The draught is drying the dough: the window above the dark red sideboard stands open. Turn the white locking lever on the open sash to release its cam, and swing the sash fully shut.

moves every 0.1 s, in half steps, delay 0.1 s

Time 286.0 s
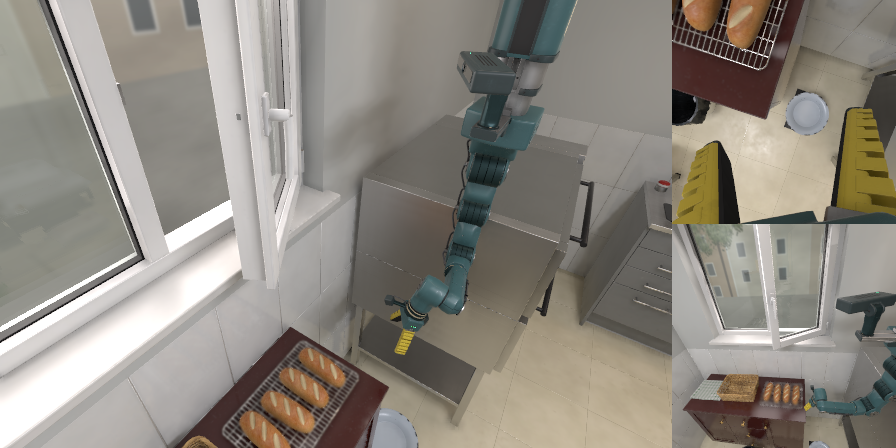C536 R558736425471596504500496600092e616696482

hold
R497498494496504501500
R496498486490508502500
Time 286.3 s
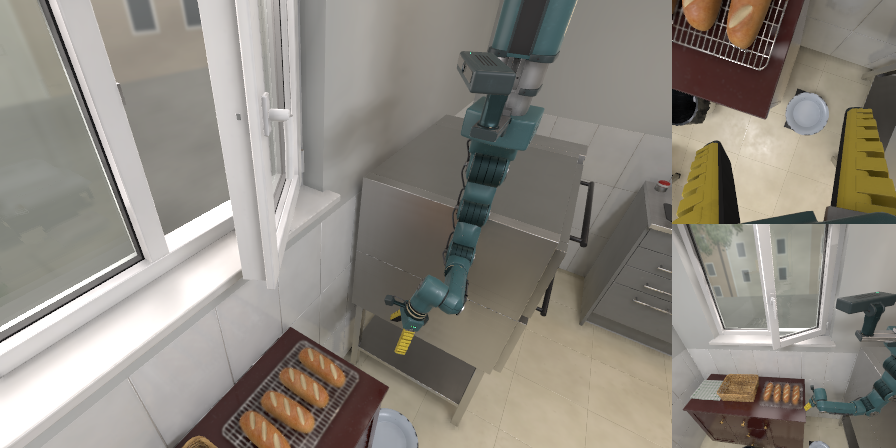C536 R558735425471596504502497600092e616696482

R491496479484514500500
R486492474478522499500
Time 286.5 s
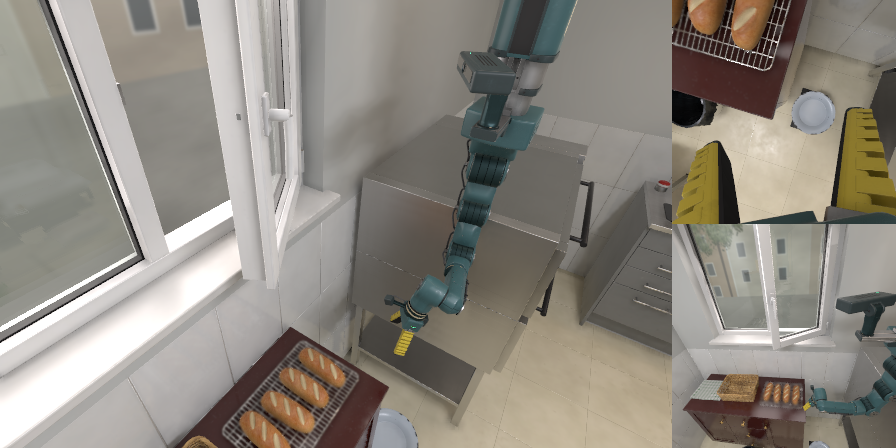C536 R557735423471596500507502600092e616696482

R481490469474526500500
R481490469474526500500
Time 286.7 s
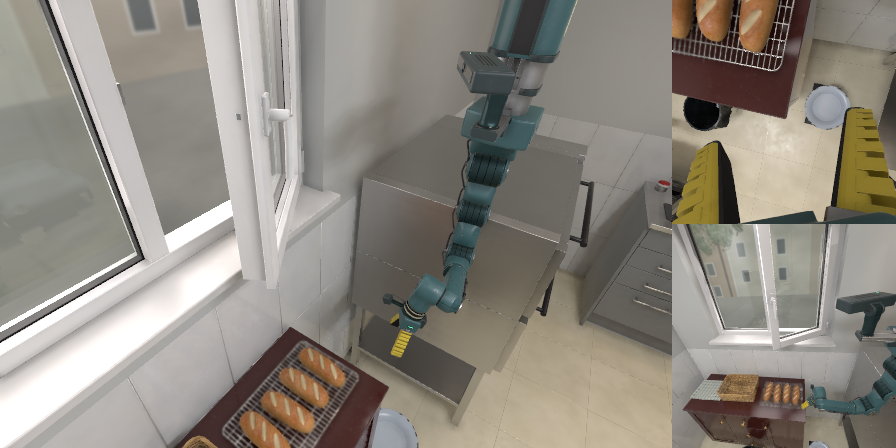C536 R555734419471595493517512598092e615696481

R481488471474526500500
R478486473474526500500
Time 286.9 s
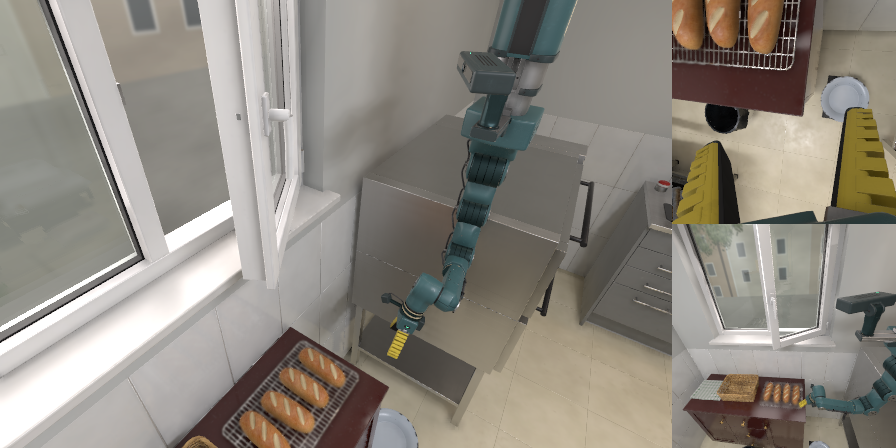C536 R552733416470594487526521594092e614696481

R478484475473524498500
R476484477473524498500
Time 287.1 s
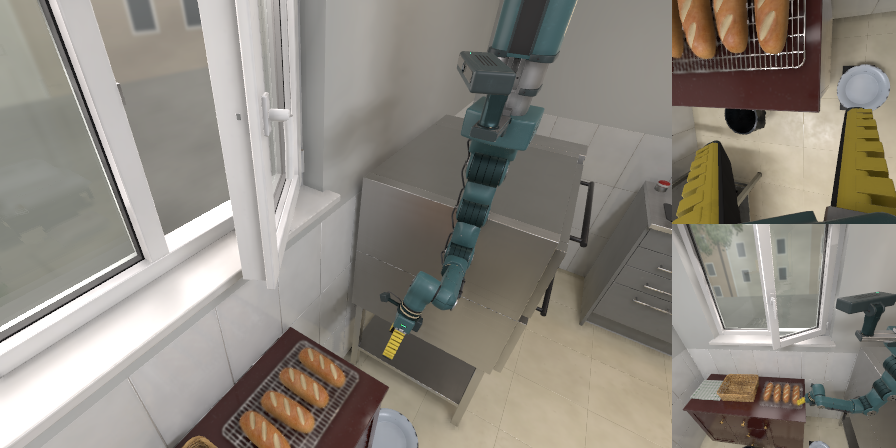C536 R550731413469593480535530588092e614696480

R479486481477522497500
R484490486484518499500
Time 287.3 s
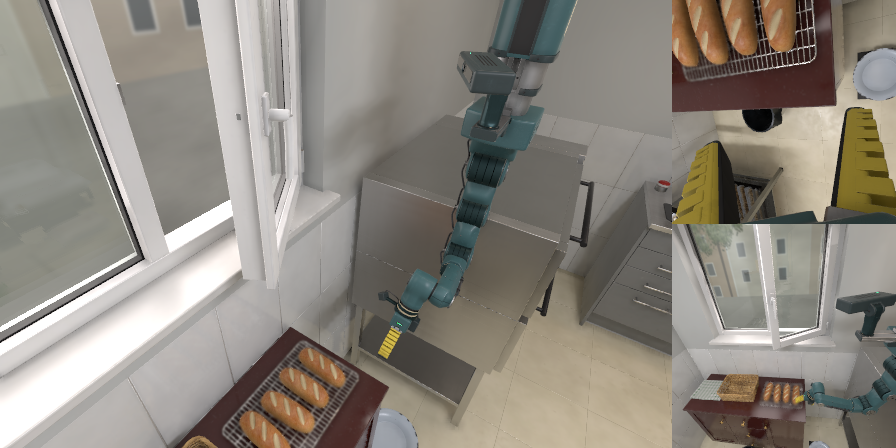C536 R548729411468591475543538582092e613696480

R491494491490510500500
R498498498
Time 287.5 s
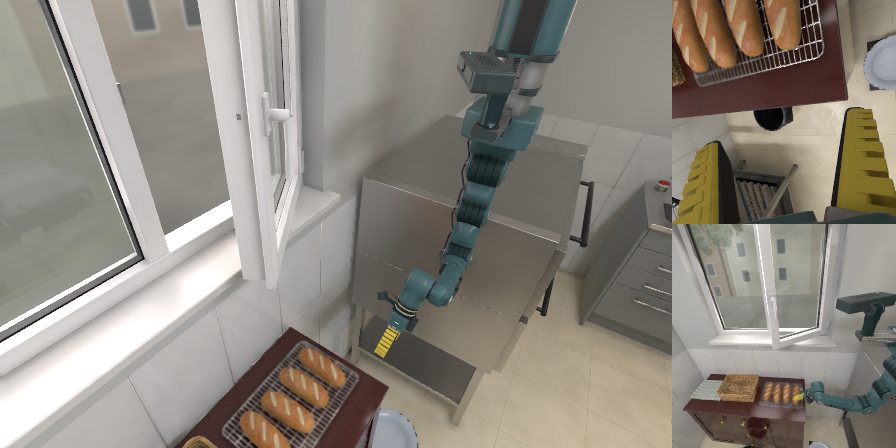C536 R546729410467590473547541578092e613696480

R500500500498500500500
hold
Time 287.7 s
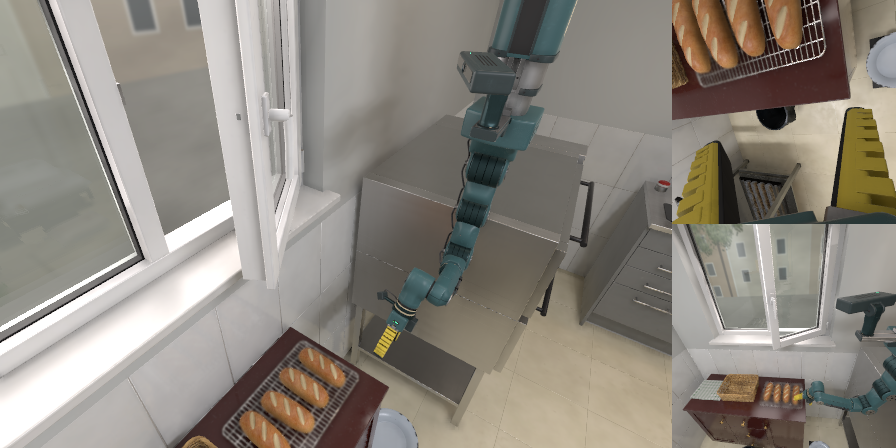C536 R546729410467590472547541578092e613696480

hold
R500496500
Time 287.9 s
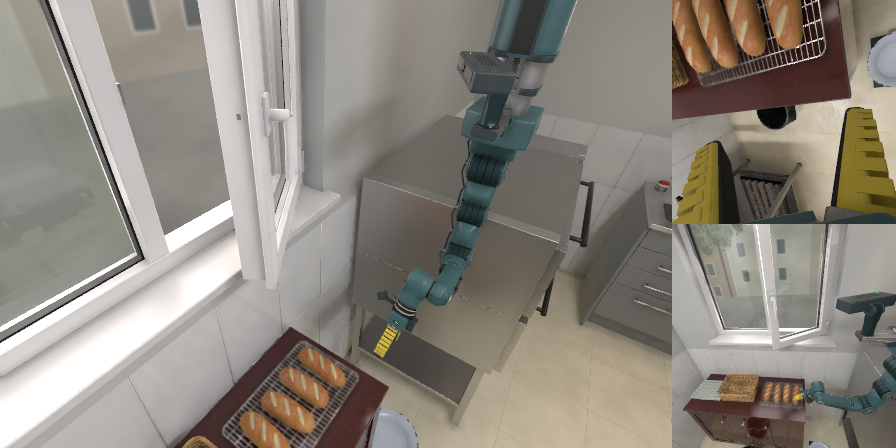C536 R546729410467590472547542578092e613696480

R500484500e500484500
R500468500e500466500
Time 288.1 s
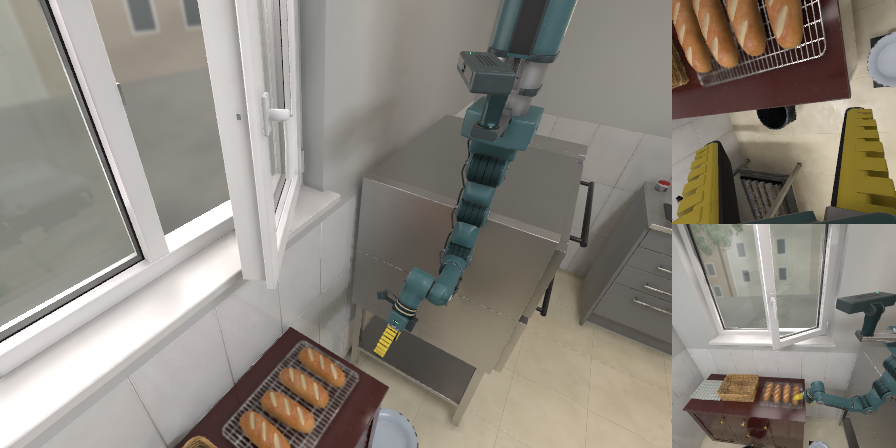C536 R546727410467590472547541578092e613695480

R500456500e500458498
R500448500e497458496
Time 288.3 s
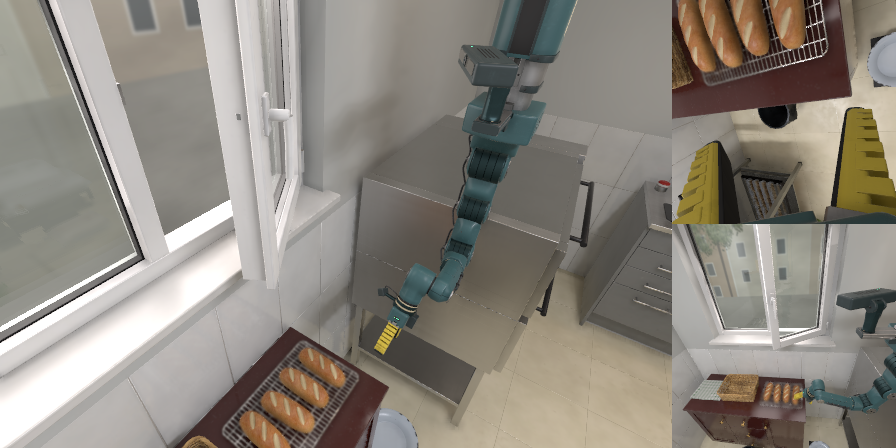C536 R546722410467590472547541578092e613690480

R500452500e497460496
R500460500e500462498
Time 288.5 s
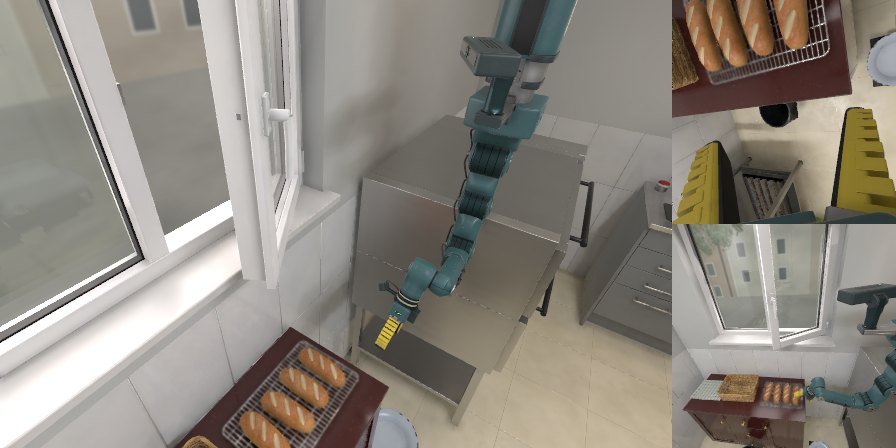C536 R546716410467590472547542578092e613685480

R500464502e500462500
R500462500e500460500
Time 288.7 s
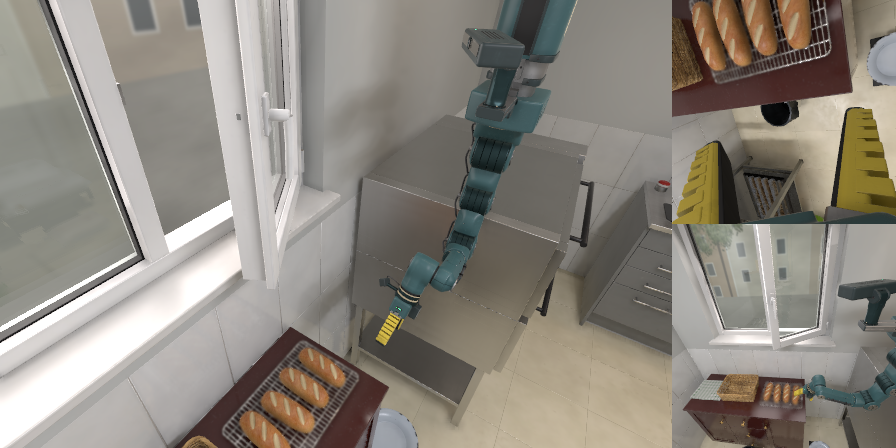C536 R546712410467590472547541578092e613681480

R500462500e500460500
R500462500e500460498
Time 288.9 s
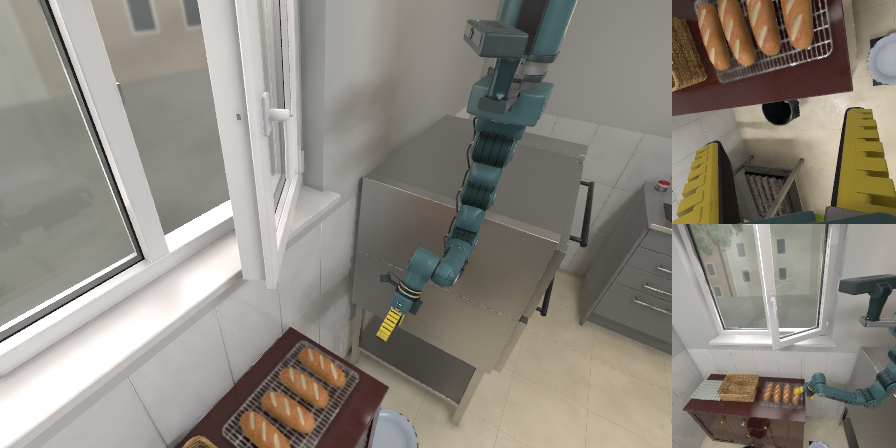C536 R546708410467590472547541578092e613677480

R500462500e500460498
R500466500e500460500
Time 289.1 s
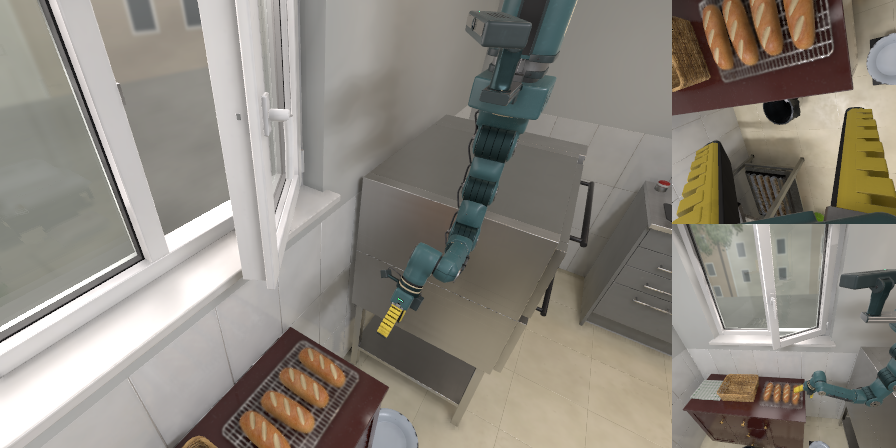C536 R546704410467590472547541578092e613672480

R500478500e502466502
R500492500
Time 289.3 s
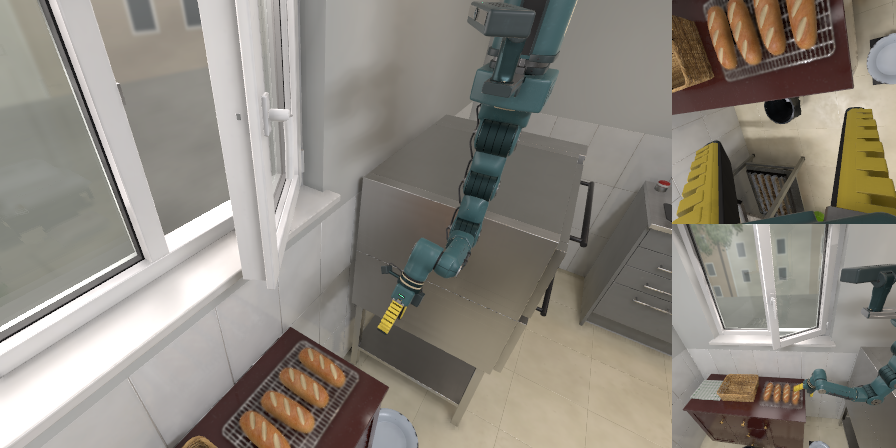C536 R546701410467590472547541578092e613668480

hold
hold
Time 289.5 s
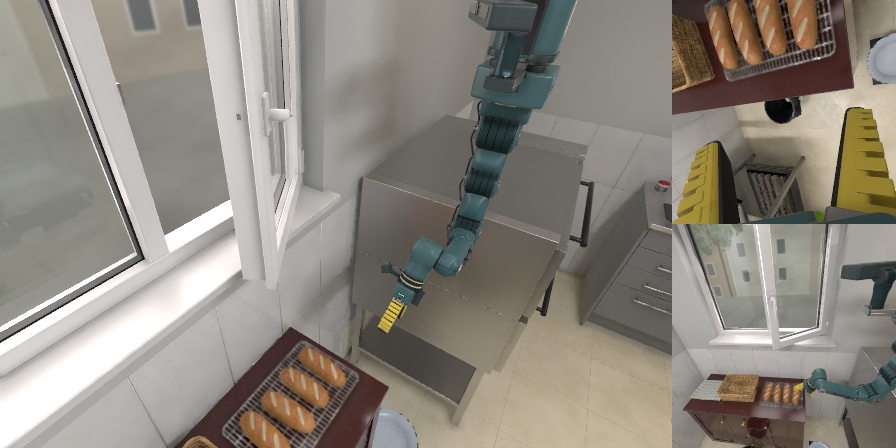C536 R546701410467590472547541578092e613668480

hold
hold
E500504
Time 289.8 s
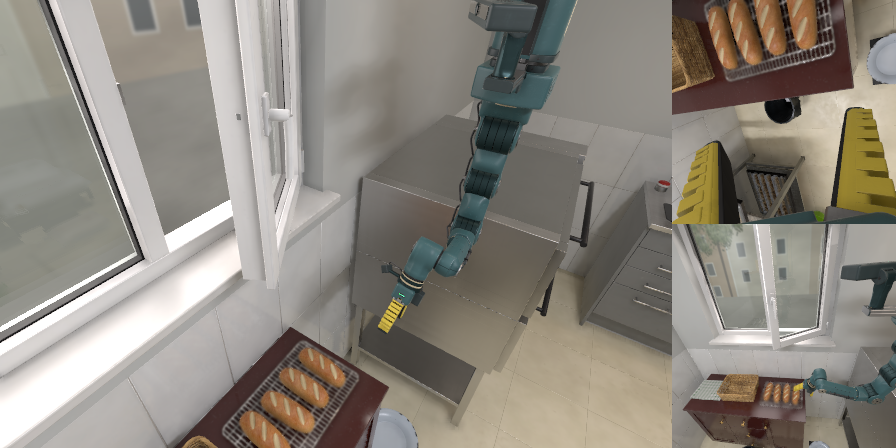C536 R546701410467590472547541578092e613668480

E500523
E500550
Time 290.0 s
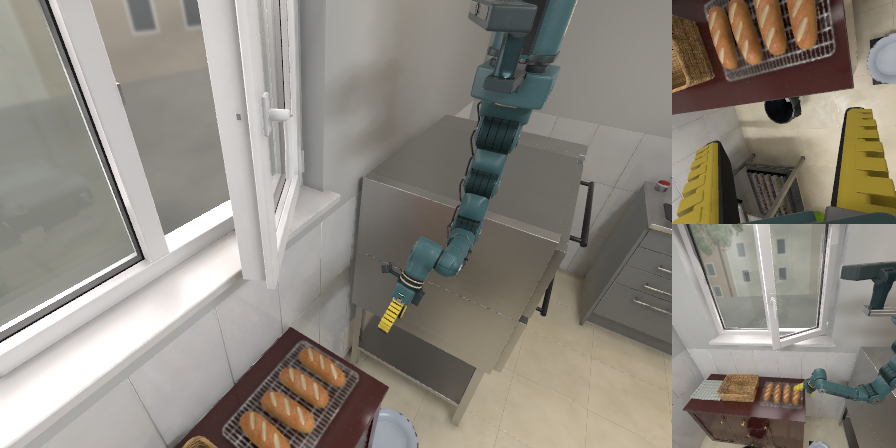C536 R546701410467590472547541578092e613668480

E500570
E500571
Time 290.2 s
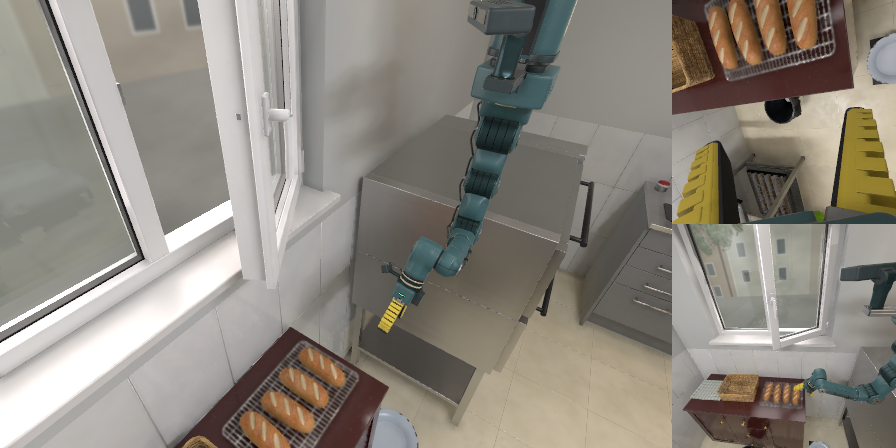C536 R546701410467590472547541578092e613668480

E500550
hold
